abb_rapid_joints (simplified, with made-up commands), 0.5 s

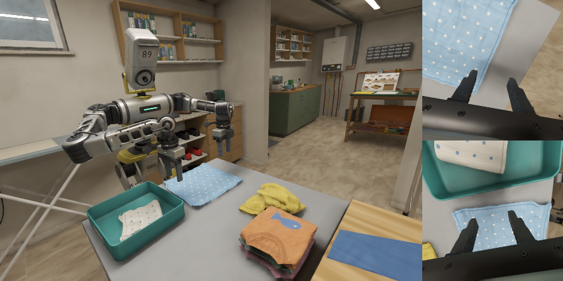R joints 76 33 -73 97 79 -101 -31, 454 -127 106, 0 0 -100, -100 -6 0, 54. L joints 74 36 -69 96 79 -103 63, 464 157 112, 0 0 -100, -12 99 0, 54. Torso joints 341. Base. Camera 1044 -481 460, -69 66 -31, 71 70 -7
T_ROB_R: MoveAbsJ [75.7,32.9,-72.8,97.4,79.4,-100.6,-31.4], v10, fine, tool0;
T_ROB_R: g_MoveTo 54.4;
T_ROB_L: MoveAbsJ [74.3,36.1,-69.3,96.4,78.6,-102.6,63.4], v10, fine, tool0;
T_ROB_L: g_MoveTo 54.1;
Set_torso [340.8];
Set_base [0.0,0.0,0.0];

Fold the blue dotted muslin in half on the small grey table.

T_ROB_R: MoveAbsJ [75.1,24.8,-72.9,77.6,74.3,-97.2,-10.9], v200, fine, tool0;
T_ROB_R: g_MoveTo 50.3;
T_ROB_L: MoveAbsJ [76.6,25.8,-73.5,73.4,75.2,-96.5,17.8], v200, fine, tool0;
T_ROB_L: g_MoveTo 50.1;
Set_torso [341.8];
Set_base [-0.1,0.0,0.0];
